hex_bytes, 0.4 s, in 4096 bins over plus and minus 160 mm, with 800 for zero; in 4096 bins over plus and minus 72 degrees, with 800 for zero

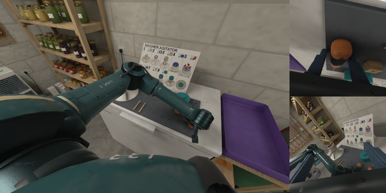R 373 131 140, -52 7 85, 81 36 47, 110. L 268 478 307, 30 81 51, -86 -1 51, 48. Camera 1355, 0 70 72, 100 0 0

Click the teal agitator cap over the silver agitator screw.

8007FF801800800800000779803748800800800910
